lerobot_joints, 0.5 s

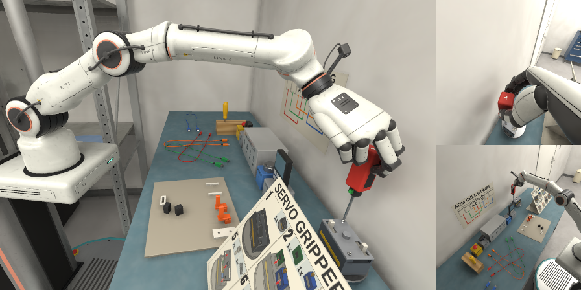R joints 5 53 41 -41 54 71, 972 -119 289, 49 22 -85, 39 -92 -1, 36, tips 21 38 177, 34 94 177, 9 96 178, -14 61 79, -31 59 72. Torso joints 574. Base. Camera 661 -580 518, -7 90 -44, 99 9 4
{"j1.pos": 4.7, "j2.pos": 52.8, "j3.pos": 40.5, "j4.pos": -41.4, "j5.pos": 53.6, "j6.pos": 71.1, "grip.pos": 26, "thumb_x.pos": 20.9, "thumb_y.pos": 37.7, "thumb_z.pos": 176.9, "index_x.pos": 33.9, "index_y.pos": 94.5, "index_z.pos": 177.4, "middle_x.pos": 8.6, "middle_y.pos": 95.6, "middle_z.pos": 177.8, "ring_x.pos": -14.0, "ring_y.pos": 61.3, "ring_z.pos": 79.4, "little_x.pos": -30.9, "little_y.pos": 59.2, "little_z.pos": 72.3, "t1.pos": 573.5, "forward.pos": 0.0, "left.pos": 0.0, "turn_left.pos": 0.0}

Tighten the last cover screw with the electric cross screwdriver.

{"j1.pos": 4.7, "j2.pos": 52.9, "j3.pos": 41.0, "j4.pos": -41.5, "j5.pos": 53.1, "j6.pos": 71.6, "grip.pos": 16, "thumb_x.pos": 22.5, "thumb_y.pos": 65.5, "thumb_z.pos": 169.0, "index_x.pos": 32.8, "index_y.pos": 83.5, "index_z.pos": 174.4, "middle_x.pos": 7.9, "middle_y.pos": 81.0, "middle_z.pos": 172.8, "ring_x.pos": -14.2, "ring_y.pos": 61.7, "ring_z.pos": 79.1, "little_x.pos": -30.4, "little_y.pos": 59.1, "little_z.pos": 72.4, "t1.pos": 573.4, "forward.pos": 0.0, "left.pos": 0.2, "turn_left.pos": 0.0}
